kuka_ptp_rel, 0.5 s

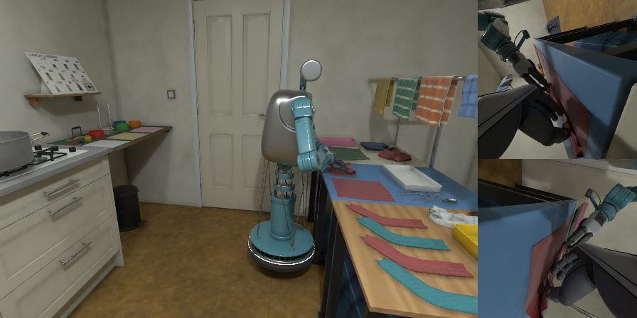R joints 16 47 -71 130 -37 -38 -7, 359 -74 808, 89 0 -46, 0 100 0, 24, tips 15 27 124, 21 66 125, 4 66 126. L joints 34 51 -92 129 -47 -46 14, 357 84 803, 88 0 -47, -2 100 -3, 25, tips 15 -27 125, 21 -66 125, 4 -67 125. Torso joints 279. Base. Camera 2 -1649 1322, -18 94 -29, 98 18 0

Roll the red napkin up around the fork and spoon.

R: PTP_REL {A1 2.31, A2 0.90, A3 -1.15, A4 2.36, A5 6.06, A6 -2.44, A7 -1.88}
R: GRIP(24.4)
L: PTP_REL {A1 1.90, A2 0.89, A3 -0.26, A4 2.59, A5 6.17, A6 -0.66, A7 -2.22}
L: GRIP(24.5)
